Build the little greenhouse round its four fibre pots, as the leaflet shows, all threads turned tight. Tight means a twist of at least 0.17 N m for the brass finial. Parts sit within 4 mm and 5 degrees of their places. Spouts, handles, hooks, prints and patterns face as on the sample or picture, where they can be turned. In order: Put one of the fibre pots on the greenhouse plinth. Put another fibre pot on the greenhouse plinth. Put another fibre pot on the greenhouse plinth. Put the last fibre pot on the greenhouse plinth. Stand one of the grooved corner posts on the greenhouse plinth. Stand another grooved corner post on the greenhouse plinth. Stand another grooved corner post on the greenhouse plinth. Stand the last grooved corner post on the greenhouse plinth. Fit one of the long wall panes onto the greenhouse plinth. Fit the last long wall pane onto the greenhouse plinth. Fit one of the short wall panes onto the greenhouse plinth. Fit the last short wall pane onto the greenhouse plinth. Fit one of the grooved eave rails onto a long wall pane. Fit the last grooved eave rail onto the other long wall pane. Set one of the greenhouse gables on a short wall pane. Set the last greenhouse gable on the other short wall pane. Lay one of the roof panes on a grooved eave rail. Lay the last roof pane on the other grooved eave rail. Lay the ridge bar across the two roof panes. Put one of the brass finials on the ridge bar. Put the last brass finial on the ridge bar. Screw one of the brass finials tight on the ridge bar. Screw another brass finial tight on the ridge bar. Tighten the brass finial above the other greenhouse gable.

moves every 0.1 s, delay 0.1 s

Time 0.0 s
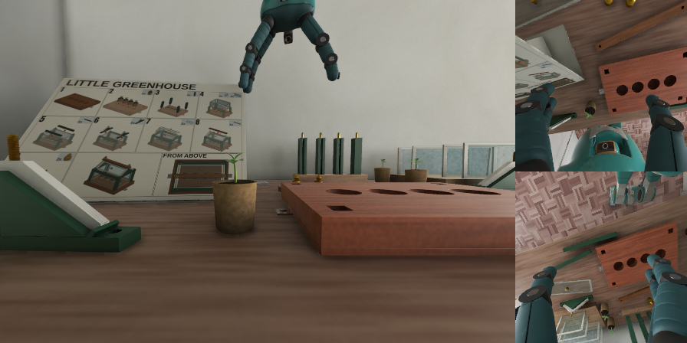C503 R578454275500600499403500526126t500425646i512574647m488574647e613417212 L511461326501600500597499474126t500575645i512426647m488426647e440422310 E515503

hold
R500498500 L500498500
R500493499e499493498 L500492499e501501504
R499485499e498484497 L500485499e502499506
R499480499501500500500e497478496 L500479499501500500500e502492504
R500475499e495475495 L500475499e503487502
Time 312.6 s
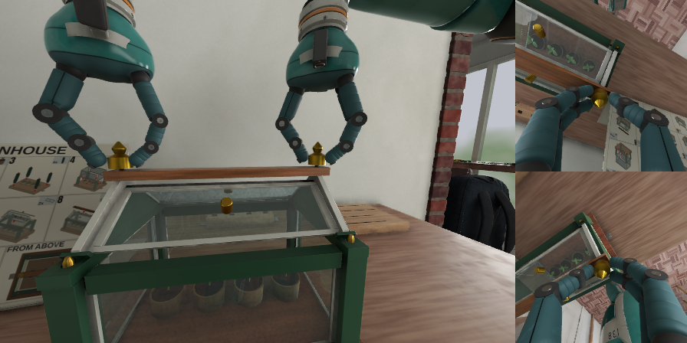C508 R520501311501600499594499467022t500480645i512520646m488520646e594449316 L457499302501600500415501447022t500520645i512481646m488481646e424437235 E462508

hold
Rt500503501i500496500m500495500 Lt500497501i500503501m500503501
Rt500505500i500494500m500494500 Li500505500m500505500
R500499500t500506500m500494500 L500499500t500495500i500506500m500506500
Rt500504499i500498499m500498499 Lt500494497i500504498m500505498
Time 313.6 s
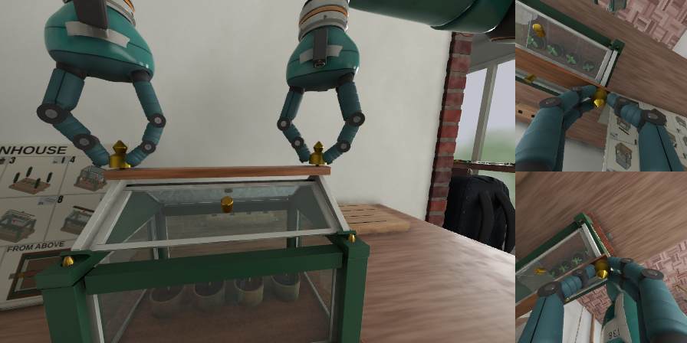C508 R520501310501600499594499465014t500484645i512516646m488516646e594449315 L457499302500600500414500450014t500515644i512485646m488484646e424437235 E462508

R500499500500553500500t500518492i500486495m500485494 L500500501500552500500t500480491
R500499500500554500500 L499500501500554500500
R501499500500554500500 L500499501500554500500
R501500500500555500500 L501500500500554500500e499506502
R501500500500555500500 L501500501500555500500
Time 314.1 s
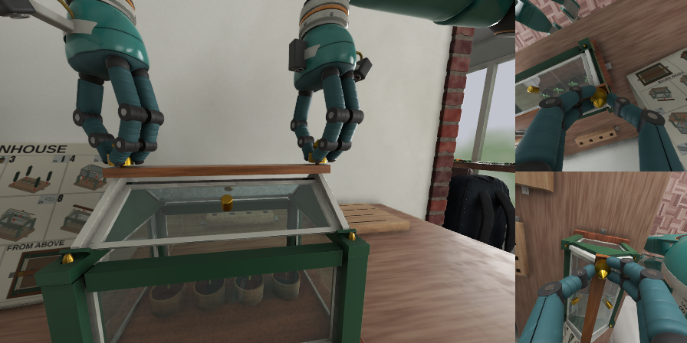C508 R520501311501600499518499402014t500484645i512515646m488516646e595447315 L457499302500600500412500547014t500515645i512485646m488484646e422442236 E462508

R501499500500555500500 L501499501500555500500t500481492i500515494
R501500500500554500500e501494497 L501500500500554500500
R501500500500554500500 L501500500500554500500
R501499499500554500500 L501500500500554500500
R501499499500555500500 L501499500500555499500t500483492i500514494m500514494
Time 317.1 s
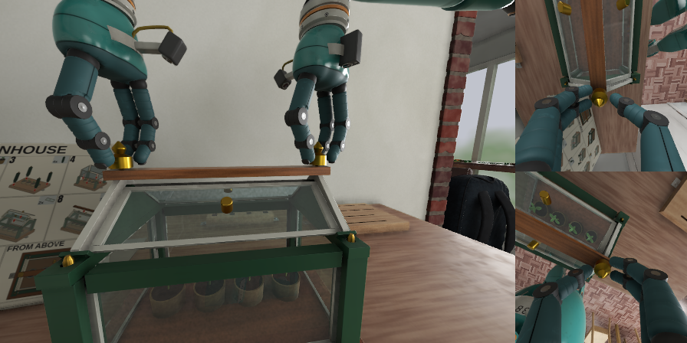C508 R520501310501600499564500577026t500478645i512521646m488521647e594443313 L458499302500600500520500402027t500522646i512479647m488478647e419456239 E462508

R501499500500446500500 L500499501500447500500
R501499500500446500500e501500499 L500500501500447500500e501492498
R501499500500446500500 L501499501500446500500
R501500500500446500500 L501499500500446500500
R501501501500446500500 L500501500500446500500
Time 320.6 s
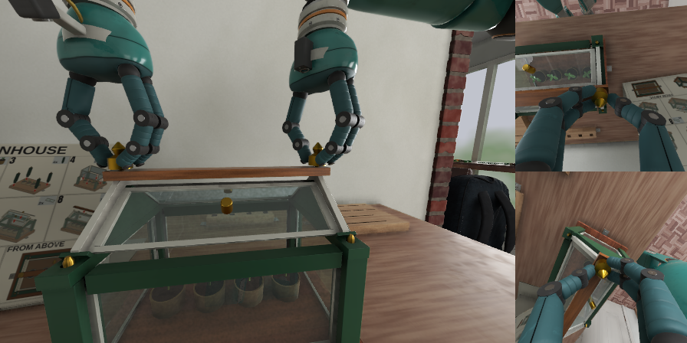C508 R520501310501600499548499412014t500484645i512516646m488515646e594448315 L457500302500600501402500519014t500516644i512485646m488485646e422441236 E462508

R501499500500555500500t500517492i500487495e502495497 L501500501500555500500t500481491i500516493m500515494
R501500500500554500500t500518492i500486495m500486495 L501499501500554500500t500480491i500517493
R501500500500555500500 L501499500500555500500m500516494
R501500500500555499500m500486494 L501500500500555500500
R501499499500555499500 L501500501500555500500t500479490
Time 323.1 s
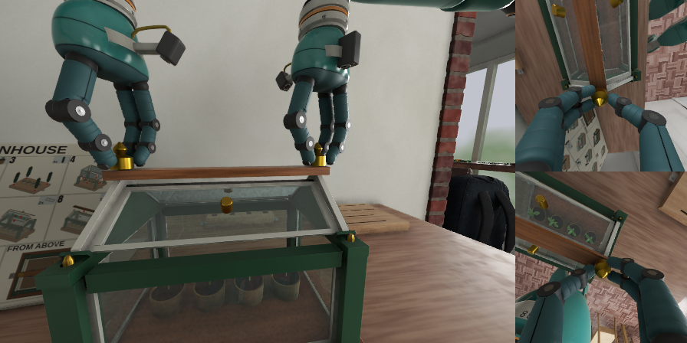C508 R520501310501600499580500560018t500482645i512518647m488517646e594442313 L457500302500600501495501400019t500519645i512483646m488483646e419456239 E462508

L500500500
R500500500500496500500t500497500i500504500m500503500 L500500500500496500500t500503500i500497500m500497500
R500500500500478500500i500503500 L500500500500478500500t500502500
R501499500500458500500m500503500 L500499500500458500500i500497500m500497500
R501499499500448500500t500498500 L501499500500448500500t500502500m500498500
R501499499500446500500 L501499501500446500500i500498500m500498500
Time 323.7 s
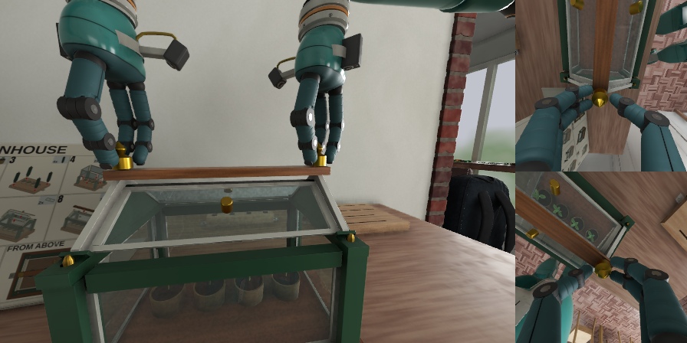C508 R520501310501600500556500583025t500479645i512521647m488520646e594443313 L458499302500600500527500404024t500521645i512480647m488480646e419456239 E462508

R501499500500445500500m500501500e501500500 L500499501500445500500
R501500500500446500500t500499500 L501499501500446500500
R501500500500447500500m500501500 L500500500500446500500
R501500500500446500500 L500500501500446500500
R501500501500445500500 L500500501500446500500
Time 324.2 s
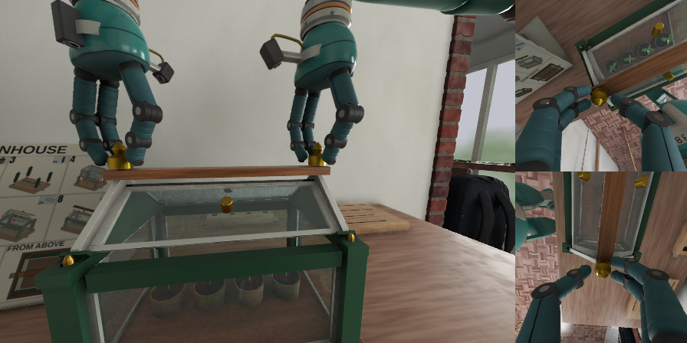C508 R520501310501600500450501586027t500477645i512522647m488522646e595445313 L458499302500600500599500483028t500523645i512478647m488478647e420453239 E462508

R501500501500446500500e501500500 L500500501500446500500
R500500501500446500500 L499500501500446500500e501491498
R500500501500446500500 L499500501500446500500
R500500501500446500500 L500499500500446501500
R500500501500446500500 L500500500500446501500
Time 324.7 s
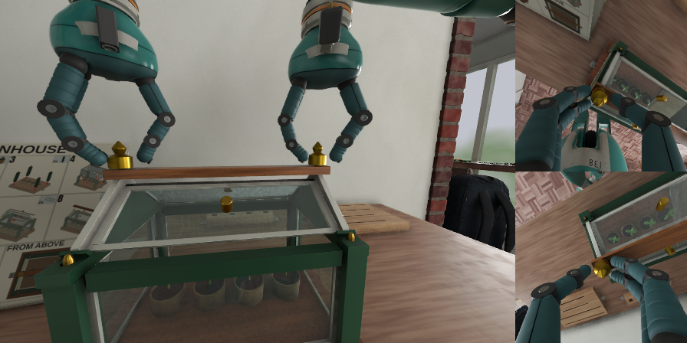C508 R521501310501600500401501512028t500477645i512522647m488522646e595445313 L458499303501600500573499568028t500523645i512478647m488478647e420449238 E462508

R500500501500446500500 L499500501500446500500
R500500501500446500500 L498500500500446500500
R499500501500446500500e500501501 L499500500500446500500
R499500501500446500500 L499500500500446500500
R499499500500446500500 L499500499500446500500
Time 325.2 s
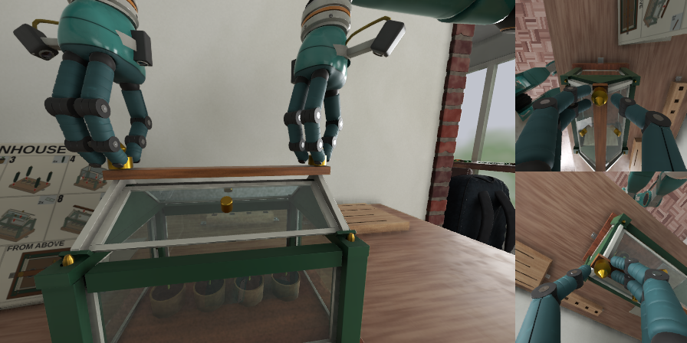C508 R520501311501600499438500422028t500477645i512522647m488522646e595447314 L457499303500600500480500598028t500523645i512478647m488478647e421446237 E462508

R499500500500446500500 L499500499500446500500
R499500500500446500500e498500501 L499500499500446500500
R499500500500446500500 L500500499500446500500
R499501499500446500500 L500501499500446500500
R499501499500446500500t500502500i500498500m500498500 L500501499500446501500t500498500i500502500m500502500
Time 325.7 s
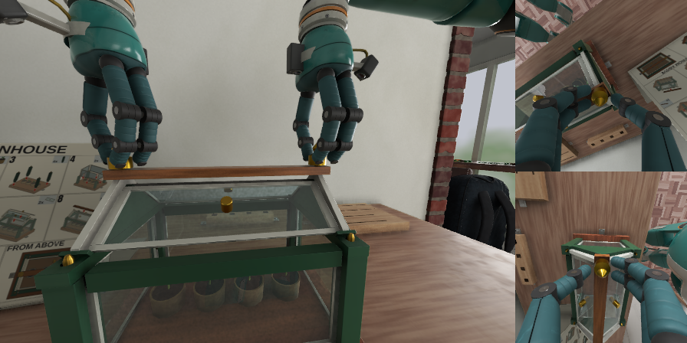C508 R520501311501600499534499406028t500477645i512522647m488522646e594448315 L457499302501600501406500534028t500523645i512478647m488478647e422442236 E462508

R500501500500445500500t500504499i500497499m500497499e500501500 L500501499500446500500t500497499i500503499m500503499e506487497
R500501500500450501500t500502500i500498500m500498500 L500501499500450500500t500499500i500502500m500502500
R500500499500469501500t500505499i500496499m500496499 L500500499500469500500t500496499i500504499m500504499
R500501499t500499501i500501501m500501501 L501501500499489500500t500500501i500500501m500500501
R499500500500498500500t500499501i500501501m500500501 Lt500497499i500503499m500503499
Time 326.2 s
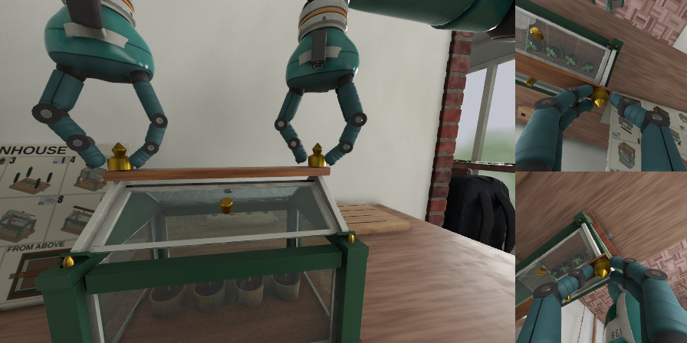C508 R520501310500600499595499467020t500481645i512518646m488519646e594449316 L457500302500600500414500449021t500520644i512481646m488481646e424437235 E462508

L500499500500500500500t500502501i500499501m500499501
Li500499500m500499500
Rt500504500i500495500m500495500 L500500500t500498501i500503501m500503501
R501500500t500505500i500494500m500494500 L499500500t500496500i500505500m500505500
R501500501500504500500t500506500i500494500 L499500500500504500500t500495500
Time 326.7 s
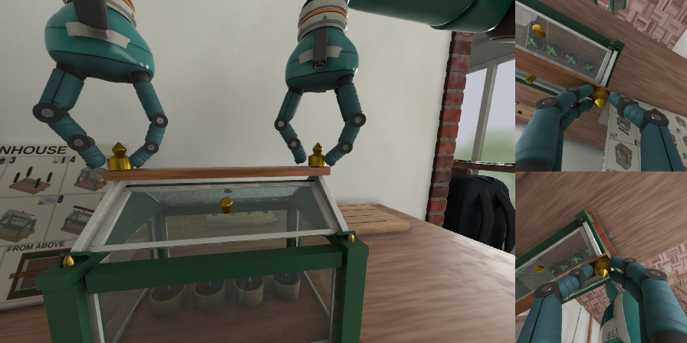C508 R519501310500600499595499468022t500480646i512519647m488519647e594449316 L457500302500600500414500448022t500520645i512481647m488481647e424436235 E462508

R501500501500523500500t500506498i500495498m500496498 L499499501500523500500t500496499i500503499m500504499
R501500501500543499500t500513493i500490495m500490495 L500500501500543500500t500487494i500510496m500510496
R500500501500552499500t500516492i500488494m500488494 L500500501500552500500t500479490i500516493m500516493
R500500501500554500500t500513494i500490496m500490496e501496498 L500500501500554500500t500485493i500512495m500511495
R501499500500555500500t500516493i500487495m500488496 L501499501500555499500t500487495i500510496
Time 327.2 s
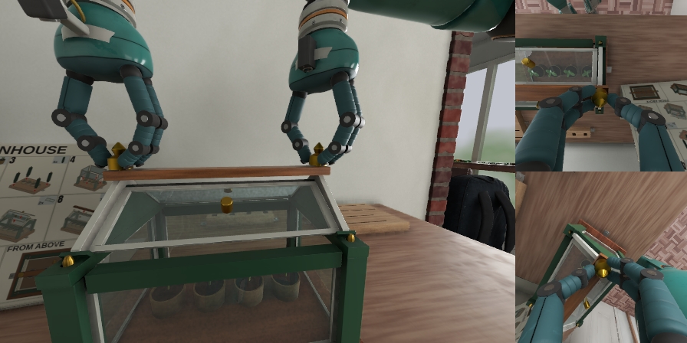C508 R520501311501600499565498424014t500484645i512516646m488515646e594449315 L457500302500600500400500499014t500516645i512485646m488485646e423440235 E462508

R502499500500555500500t500518491i500485494m500487495 L501499500500555500500t500488495m500510496
R501500500500554500500t500519491i500484494m500486495 L501500501500554500500
R501500500500554500500 L501500501500554500500
R501500500500554500500e501494497 L501499501500554500500
R501499499500555499500 L501499500500554500500
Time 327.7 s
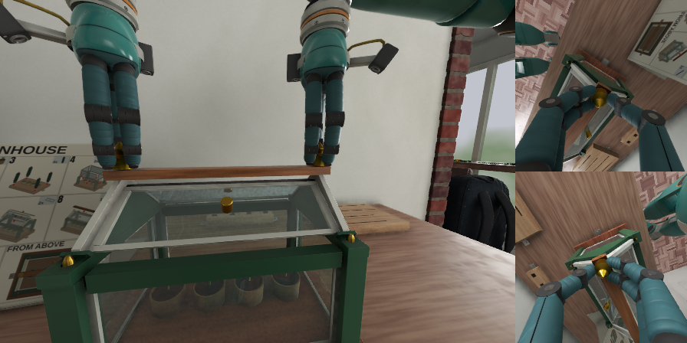C508 R520502311500600499469499405013t500484644i512516646m488514646e595448314 L457500303500600500448500585014t500516645i512485646m488485646e421445237 E462508

R501499499500555499500 L501500500500554499500
R501500499500554500500 L501499500500555500500
R500500499500554500500 L501500500500555500500
R500499499500555500500 L502499499500555500500
R500499499500555500500 L501500499500554500500
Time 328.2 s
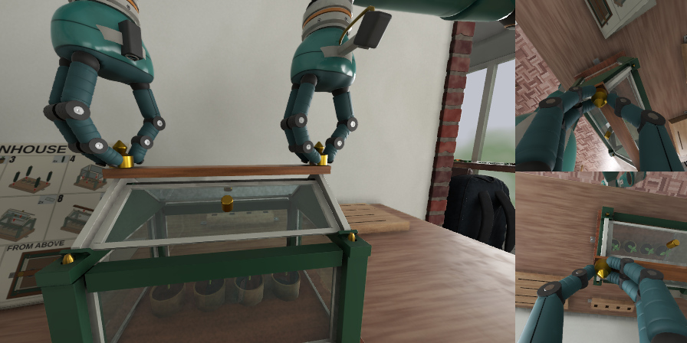C508 R521501310500600499403500477013t500484644i512516646m488514646e595446313 L457499303500600500546500589014t500516645i512485646m488485646e420449238 E462508

R500500499500554500500e500495498 L501500499500554500500
R500500499500554499500 L500500499500554500500
R500499499500555499500 L500499499500555499500
R499500499500554500500 L500500499500554499500
R499500499500554500500 L500499499500554500500
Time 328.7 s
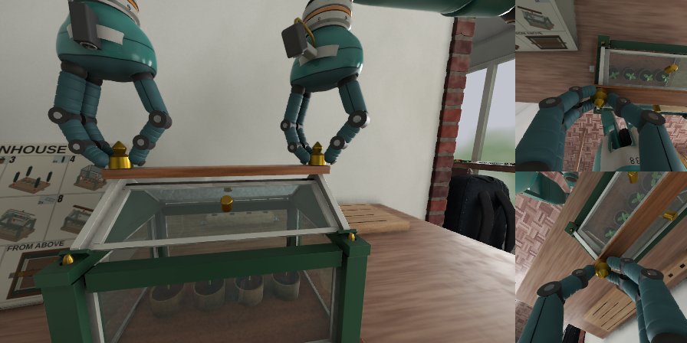C508 R521501310501600499431501572013t500484644i512516646m488514646e595444313 L458499302500600500600500506014t500516645i512485646m488485646e419453239 E462508

R499500499500555500500 L500500499500555500500
R499499499500555500500e499496499 L500500499500555500500
R499499500500554500500t500518492m500487495 L499500499500554500500
R499499500500554500500 L499499499500554500500
R499500500500553500500 L499500499500553500500
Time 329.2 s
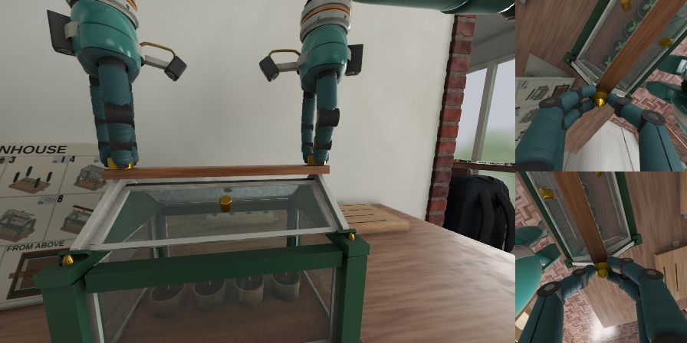C508 R520501310501600499535500594013t500484645i512516646m488514646e595443313 L457500302500600500549500413014t500516645i512485646m488485646e419456239 E462508

R499500501500549500500t500513494i500488495m500491496e500496499 L499499500500547500500t500490496i500508497m500508497
R499500501500530500500t500505498i500496499m500497499 L500499500500529500500t500497499i500503499m500503499
R500499500t500499500i500501500m500501500 Lt500501500i500499500m500499500
Rt500498500i500502500m500502500 Lt500502500i500498500m500498500
R500499500500500500500t500498500i500503500m500502500 Lt500502500i500498500m500498500
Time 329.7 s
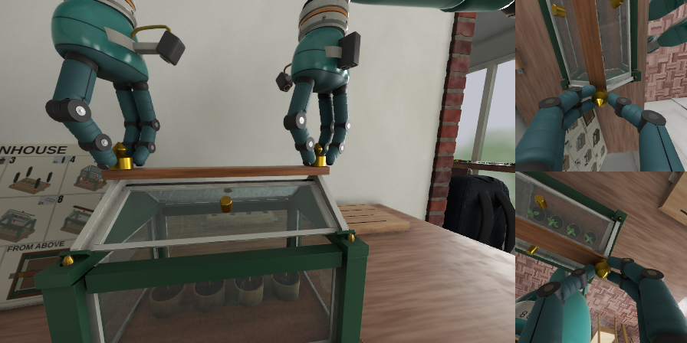C508 R520502310501600499580500560017t500482645i512517647m488516646e594442313 L457500302500600500495500400018t500518645i512483646m488483646e419457239 E462508

R500500500
R500500500500496500500t500497500i500503500m500503500 L500500500500496500500t500503500i500497500m500497500
R501500500500477500500m500503500 L500500500500478500500t500502500
R501499500500458500500t500499500 L500499500500457500500t500502500i500497500m500497500
R501499499500448500500t500499500i500502500m500503500 L501499500500447500500t500502500m500498500
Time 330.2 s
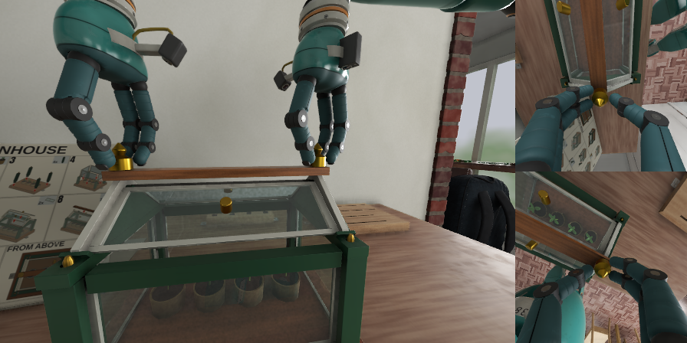C508 R520501310501600499570500571023t500479645i512520647m488519646e594443313 L457500302500600500509500400023t500521645i512481646m488480647e419457239 E462508

R501499499499446500500t500499500 L501499500500446500500i500498500
R501499500499446500500t500498500e502500500 L501499501500446500500m500499500
R501500500500446501500 L500499501500446500500e501491499
R501500500500446501500 L500500501500446500500
R501500500500446500500 L500500501500447500500
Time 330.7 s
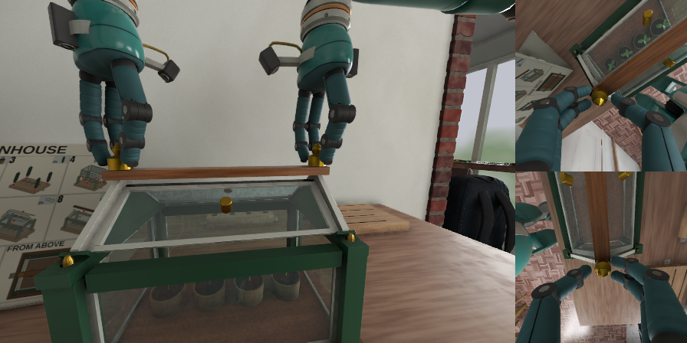C508 R520501310500600499478501598027t500477645i512522647m488522646e595444313 L458499302500600500589500455028t500523645i512478646m488478647e419453239 E462508

R501499501500446500500 L500499501500446500500
R500500501500446500500 L500500501500446500500
R500500501500446500500e501499500 L500500501500446500500
R500500501500446500500 L500500500500446500500
R500499501500446501500 L499499500500446501500
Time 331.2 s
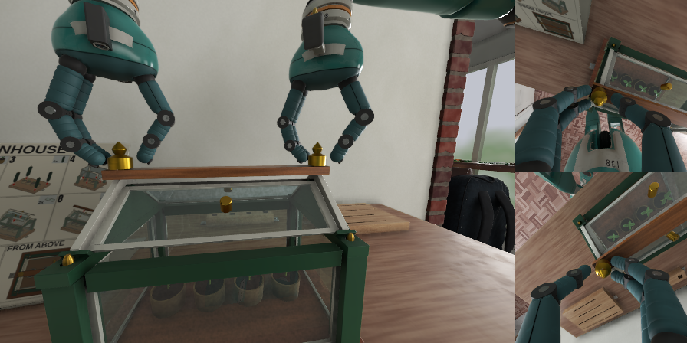C508 R521501310501600499403501522028t500477645i512522647m488522646e595445313 L458499303501600500579499561028t500523645i512478646m488478647e420450238 E462508

R500501501500446500500 L499501501500446500500
R500500501500446500500 L500500501500446500500
R500500501500446500500 L499500500500447500500
R499500501500446500500e499500501 L499500500500446500500
R499500500500446500500 L499500499500446500500
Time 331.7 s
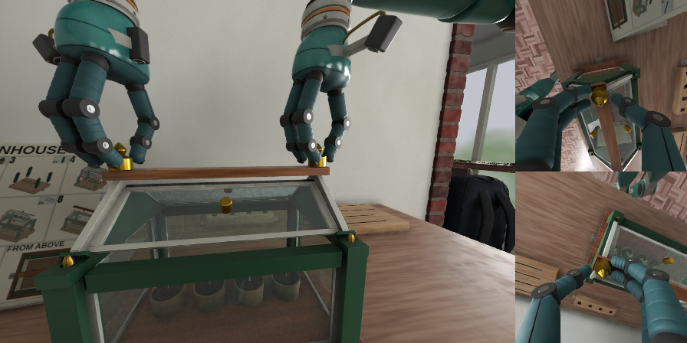C508 R521501311501600499423500436028t500477645i512522647m488522646e595447314 L457499303500600500500500600028t500523645i512478646m488478647e421447237 E462508

R499500500500446501500 L498500499500446500500
R499500500500446500500 L499500499500446500500
R499500500500446500500 L500500500500446500500e504488498
R499500500500446500500e498500501 L499500499499446500500
R500501500500446500500 L499500499500446500500
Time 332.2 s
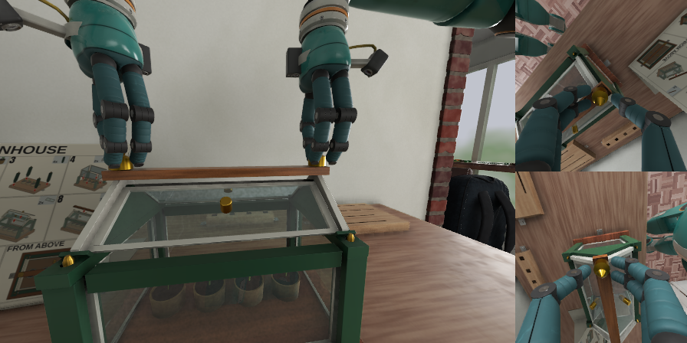C508 R520501311501600499525499403028t500477645i512522647m488522646e594448315 L457499303500600500410500543028t500523645i512478646m488478647e422441236 E462508

R499500500500447501500t500502500i500498500m500498500 L500500499500447500500
R499501499500446501500t500504499i500496499m500497499 L500502499500446500500t500496499i500503499m500503499
R499501499500449500500t500502500i500498500m500498500 L501501499500449500500t500498500i500502500m500502500
R500501499500469500500t500504499i500496499m500497499 L500500499500469500500t500495499i500504499m500504499
R500500500500489500500t500499501i500501500m500501501 L500500500500489500500t500500501i500501501m500501501
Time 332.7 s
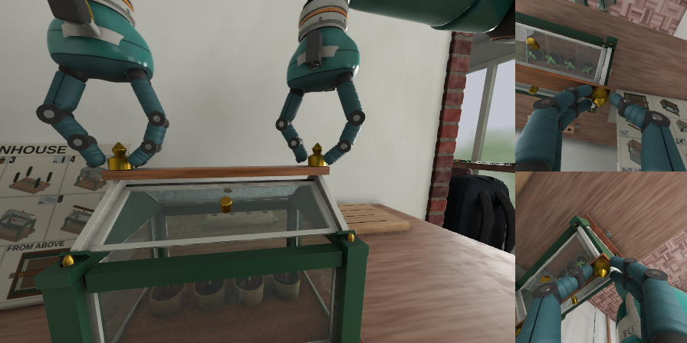C508 R520501310501600499591499458023t500480645i512520646m488520646e594449316 L457499302500600501410501456024t500521645i512479646m488480646e424437235 E462508

Rt500504499i500496499m500497500 Lt500496499i500503499m500503499
Rt500499501i500501501m500501501 Lt500502501i500499501m500499501
Rt500503501i500497501m500497501 Lt500497500i500503500m500504500
Rt500503501i500496501m500496501 Lt500497501i500504501
R499500500500504500500t500505500i500495500m500495500 L500501500500504500500t500496500m500505500
R500501501500523500500t500506498i500496498m500496498e501496498 L500501500500523500500t500496499i500503499m500504499
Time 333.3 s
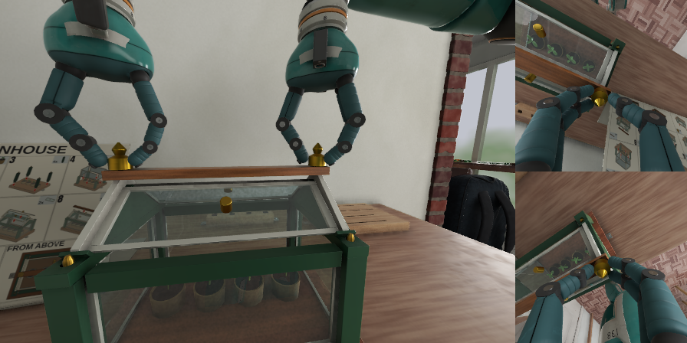C508 R520501310501600499594499467017t500482646i512517647m488517647e594450316 L457499302500600501414501448018t500518646i512483647m488483647e424437235 E462508

R501501501500543500500t500516493i500488495m500489495 L500501501500543500500t500485493i500511495m500512495
R501500501500553500500t500521489i500484493m500484493 L500500501500552500500t500476488i500518492m500518492
R501500500500554500500t500518491i500485494m500487494 L500500501500554500500t500479489i500515493m500516493
R501500500500554500500t500518492i500484494m500486495 L500500501500555500500t500480491i500515494m500516494
R501500500500555500500e501494497 L500500501500555500500t500481491
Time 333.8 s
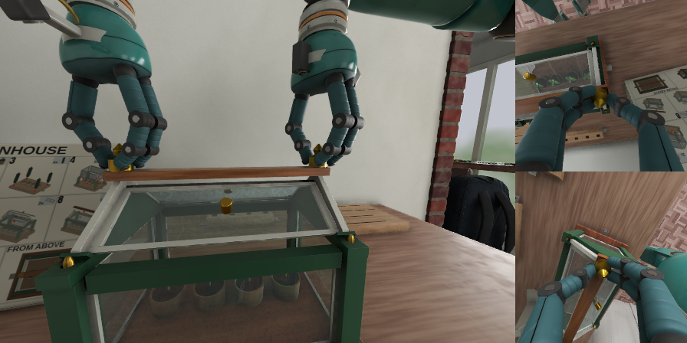C508 R520502311500600499538499408013t500485645i512516646m488515646e595449315 L457500302500600501404500529013t500515644i512485646m488485646e422442236 E462508

R501499500500555500500 L501499501500554500500
R501499500500554500500 L501499500500554500500
R501500500500554499500 L501499500500554500500
R501500499500554499500t500517492i500485494m500488495 L501500500500553500500
R501500499500554500500 L501500500500544500500
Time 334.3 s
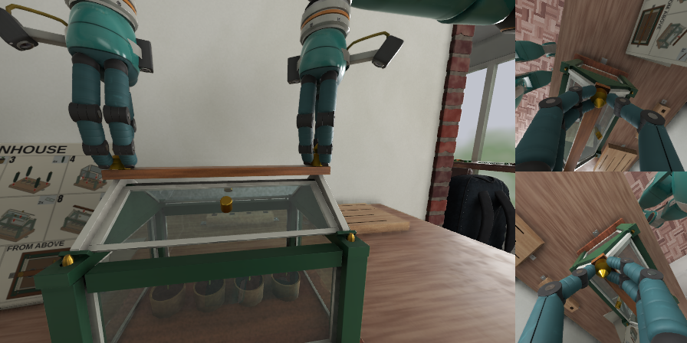C508 R520502311501600499441500420013t500484645i512516646m488515646e595447314 L457500303500600500475500597013t500515645i512485646m488484646e421447237 E462508

R501500499500554500500t500517493m500488496 L501500500500535500500
R501500499500555500500e500496498 L501500500500531500500
R500500499500554500500 L501500500500530500500
R500500498500555500500 L500500500500530500500
R500500499500555500500 L500500500500530500500
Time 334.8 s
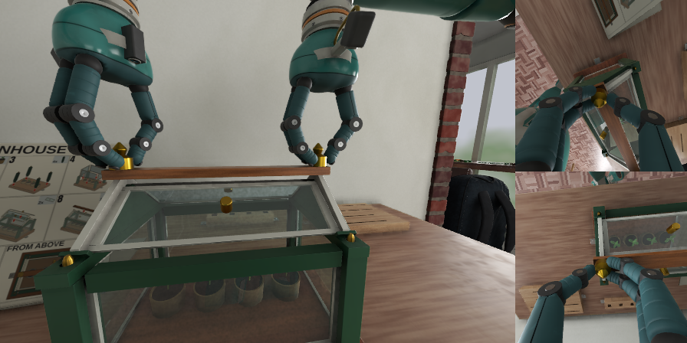C508 R521502310500600499400500498013t500484645i512516646m488515646e595446313 L458500303500600500534500594013t500515645i512485646m488484646e420449238 E462508

R499500499500554500500t500515493i500486495m500489496e499496499 L501499499501529500500
R499500499500554500500 L501499499501529500500
R499500499500554500500i500487495m500490496 L500500499500530500500
R499500499499554500500t500515494 L500501500500530500500
R499500500499554500500 L501500500500530499500
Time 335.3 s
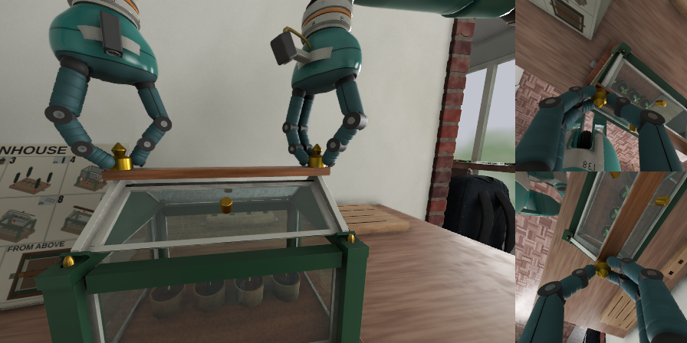C508 R520502310500600499456501590014t500484645i512516646m488515646e595445313 L458500303500600500582500557013t500515645i512485646m488484646e420451238 E462508

R499500500500553499500e498496500 L501499499500530499500
R499500500500544499500 L500499499500530500500
R499500500500535500500 L500499499500530500500
R500500500500531500500 L501499500500529500500
R500500500500530500500 L500499500500530500500
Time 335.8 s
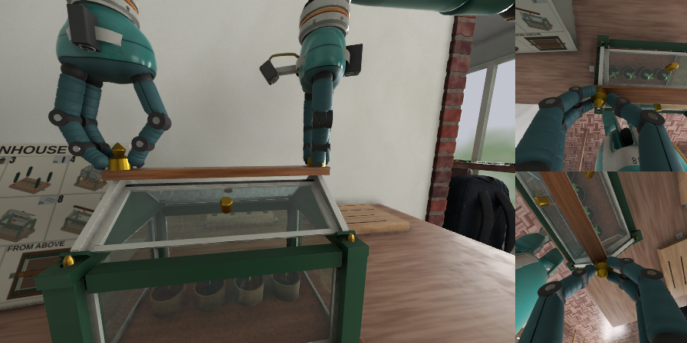C508 R520502310501600499537501593014t500484645i512516646m488514646e594444313 L458500302500600500600500503013t500515645i512485646m488484646e419453239 E462508

R499500501500530500500 L500500499500530500500
R499500501500529500500 L500500499500530500500
R500500500500524500500 L500500500500530500500
R500500500500517500500 L500499500500529500500
R500500500500509500500 L500499500500529499500
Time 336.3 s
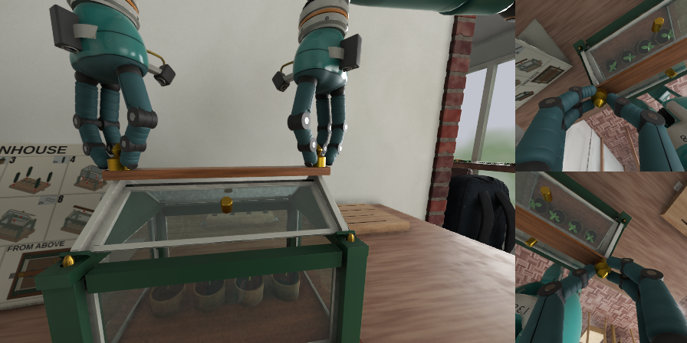C508 R520502310501600499575500566014t500484645i512516646m488514646e594443313 L458500302500600500589500454013t500515645i512485646m488484646e419454239 E462508

Re500497499 L500499499500530499500
L499500499500530500500
L499499499500530500500
L500500500500530500500
L500500500500530500500
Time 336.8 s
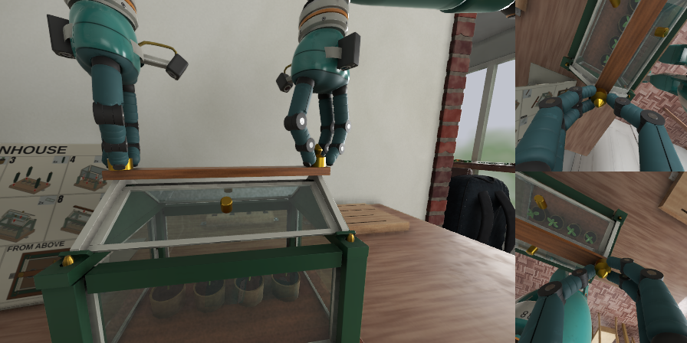C508 R520502310501600499580500560014t500484645i512516646m488514646e594443313 L458500302500600500550500414014t500515645i512485646m488484646e419456239 E462508

L499499500500530500500
L499499500500529500500
L500499500500522500500
Rt500511496i500490497m500493498 L500499500500514500500t500486494i500510496m500513495
Rt500504498i500497499m500498499 L500500500500507500500t500495498i500504499m500504499
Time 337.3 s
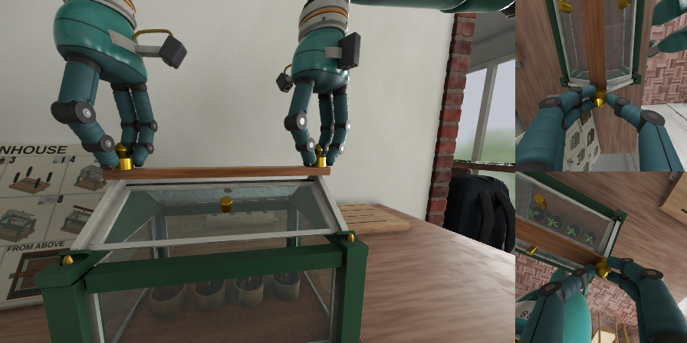C508 R520502310501600499580500560014t500484645i512516646m488515646e594443313 L457500302500600501501501400013t500515645i512485646m488484646e418457239 E462508

Rt500499500i500501500m500501500 Lt500501500i500499500m500499500
Rt500498500i500502500m500502500 Lt500502500i500498500m500498500
Rt500497500i500503500m500503500 Lt500502500i500498500m500497500
hold
Li500499500
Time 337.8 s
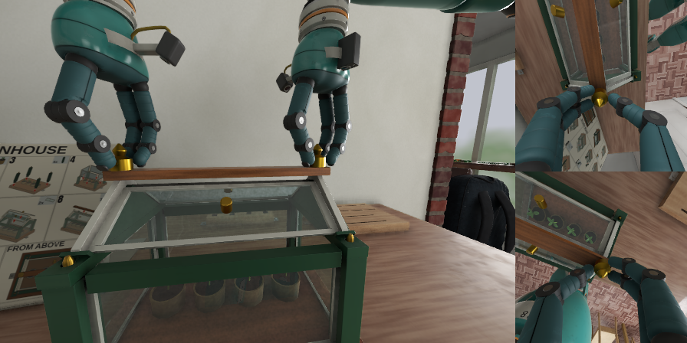C508 R520502310501600499580500560021t500480646i512519647m488518646e594443313 L457500302500600501495501400020t500519645i512482646m488481647e418457239 E462508

Rm500501500
R500500500500496500500t500497500i500503500m500504500 L500500500500496500500t500502500i500497500m500498500
R500499500500477500500 L500499500500477500500t500503500i500497500m500497500
R501499500500457500500 L500499500500457500500t500503500i500497500
R501499499500448501500 L501499500500448500500i500498500
R501499499500447501500 L501499500500447500500t500502500
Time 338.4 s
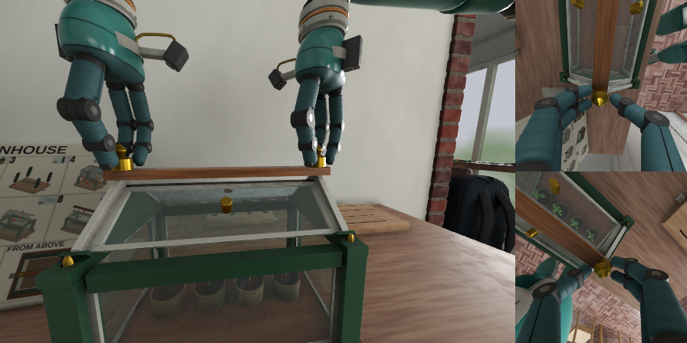C508 R520502310501600499556500583027t500477646i512522647m488522646e594443313 L457500302500600501528500404025t500522645i512479646m488479647e419456239 E462508

R501499500500446500500e500499500 L501499501500446500500i500499500
R501499500500446500500 L500500501500446500500e501492499
R500499500500446500500 L500500501500446500500
R501500500500446500500 L500499501500446500500
R501501501500446500500 L500500501500446500500
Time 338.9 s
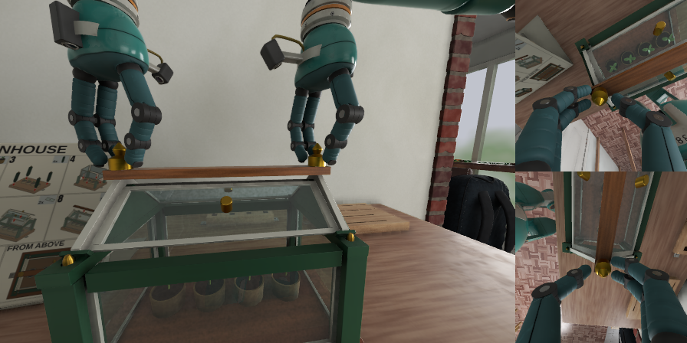C508 R520501310501600499459501591028t500477646i512522647m488522647e595444313 L458499302500600500596500473028t500523645i512478646m488478647e419453239 E462508

R501500501500446500500 L500500501500445500500
R500500501500446500500e500499500 L500500501500445500500
R500500501500446500500 L499500500500447500500
R500500501500445501500 L499500500500446500500
R500500501500446500500 L499500501500446500500
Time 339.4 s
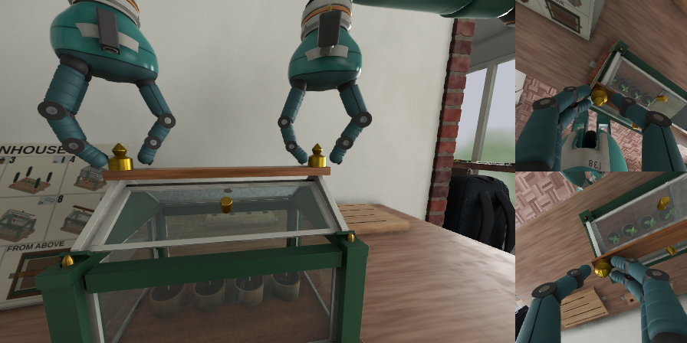C508 R521501310501600499401501513028t500477646i512522647m488522647e595445313 L458499303500600500573499568028t500523645i512478646m488478647e420450238 E462508

R500500501500447500500 L500500501500447500500
R500500501500446500500 L499500500500446500500
R499500501500445500500 L499500499500445501500
R499500501500446500500e499500501 L499499500500446500500
R499500501500446500500 L499500500500446500500e503489497
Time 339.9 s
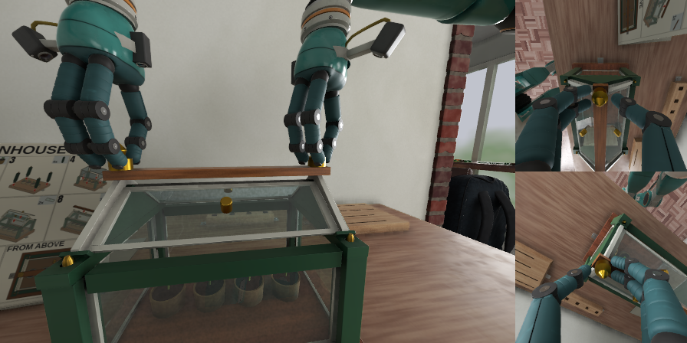C508 R520501311501600499446500416028t500477646i512522647m488522647e595447314 L457499303500600501470499595028t500523645i512478646m488478647e421446237 E462508

R499500500500447500500 L499501499499447500500
R499500500500446500500 L500498499500447500500
R499501500500446500500 L499502499500446500500
R499500500500446501500 L499500499500446500500
R500501499500446500500i500499500 L500501499500446500500t500498500i500502500m500502500
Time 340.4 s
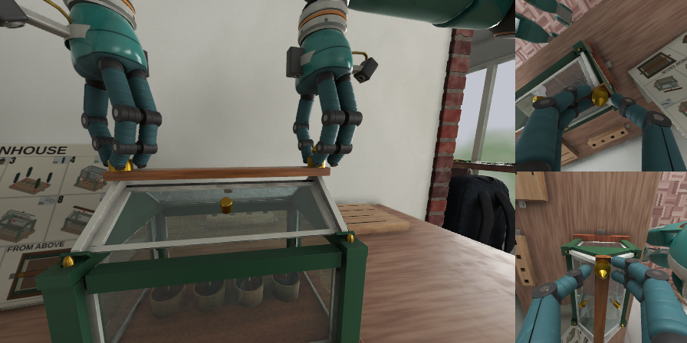C508 R520501311501600499533499406028t500477646i512522647m488522647e594448315 L457500302500600500406500535028t500523645i512478646m488478647e422442236 E462508

R500501499500446500500t500504499i500496499m500497499e498501501 L501501499500446500500t500496499i500503499m500504499
R499501499500449500500t500502500i500498500m500498500 L500501499500449500500t500498500i500502500m500502500
R499500499500468500500t500505499i500496499m500497499 L500500499500468500500t500495499i500504499m500504499
Rt500500501i500500501m500499500 Lt500501500i500499500m500499500
Rt500499500i500501500 L500500500t500496499i500503499m500504499
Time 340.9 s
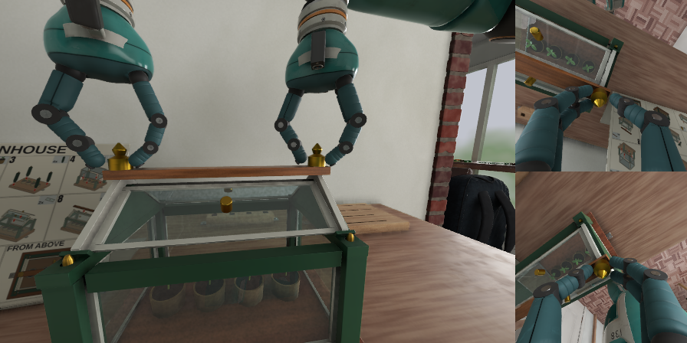C508 R520502310501600499594499466023t500480645i512520646m488520646e594449316 L457500302500600501414501450022t500520645i512481646m488481646e423437235 E462508

Ri500501500 Lt500502501i500499501m500499501
Rt500504500i500495500m500497501 L500500500500500500500t500498501i500502501m500503501
Ri500495500 L500501501t500497501i500503501m500499500
R500500500500502500500i500495500m500496500 L499501501500502500500i500504500
R500501501500512500500t500501500i500499500m500499500 L499501501500513500500t500499500i500501500m500502500
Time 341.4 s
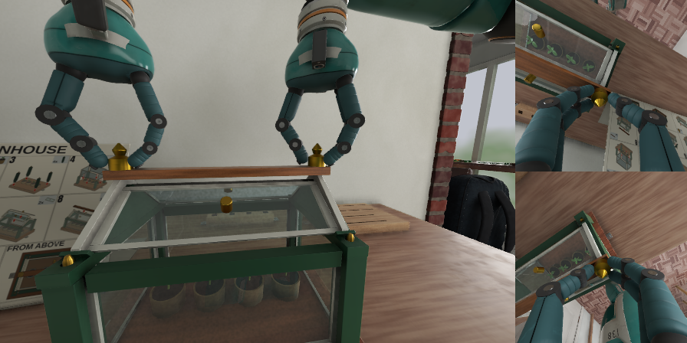C508 R520502310501600499594499467018t500482646i512517647m488518647e593449316 L457500302500600501414501449019t500518646i512482647m488482647e423437235 E462508

R501501501500524500500t500510496i500492497m500493497 L500500500500524500500t500492497i500507498m500509498
R501500501500529500500t500519491i500485494m500486494 L500500500500529500500t500483492i500514494m500516495
R501500500500529500500t500517492i500487495m500487495 L500500501500530500500t500481491i500515494m500516494
R500500500500530500500t500515494i500488496m500489496e502496498 L501500500500529500500t500485493i500512495m500511496
R500499500500529500500 L501499500500528500500t500486494m500510496
